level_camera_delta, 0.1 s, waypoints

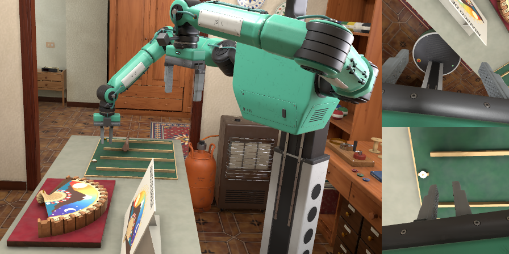R -328 566 1676, -1 100 0, 97 1 24, 23. L -8 212 1083, 0 100 0, -67 0 75, 110. Base. Camera 672, 2 27 96, 100 -7 0

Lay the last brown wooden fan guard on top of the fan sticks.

R509499563500504500500 L500500500500500500500 B500500500
